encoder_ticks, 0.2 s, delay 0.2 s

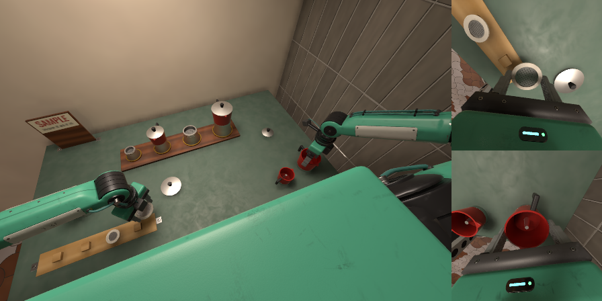R joints 11 90 -47 112 75 -57 2, 372 -527 71, 0 1 -100, 42 -91 -1, 87. L joints 60 50 -95 123 -122 78 127, 404 192 68, 1 -1 -100, 76 -65 1, 64. Torso joints 790. Base. Camera 120 -27 720, 53 -21 -82, -36 -93 0
2172,3068,1514,3323,2899,1401,2068,87,2735,2612,966,3448,659,2933,3493,64,790,0,0,2048

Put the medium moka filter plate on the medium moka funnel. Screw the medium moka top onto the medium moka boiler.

2172,3070,1514,3323,2901,1403,2067,77,2781,2455,1019,3301,737,2986,3473,55,790,0,0,2048
